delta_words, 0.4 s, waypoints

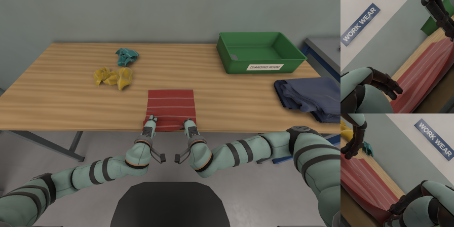R 69 510 269, -6 84 54, -10 -54 83, 0, tips 13 31 106, 20 43 106, 2 43 108. L -71 517 272, 6 84 54, -10 55 -83, 40, tips 12 -13 105, 18 -65 105, 3 -66 105. Base. Head 0 48. Camera 534, 0 84 55, 100 0 0

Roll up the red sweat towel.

R right 0 tipaway 0t502524491i497488495m502490494 L up 12 away 5 cw 1 tipright 1 open 1t500500500i500499500m500500500 B500500500 E500500
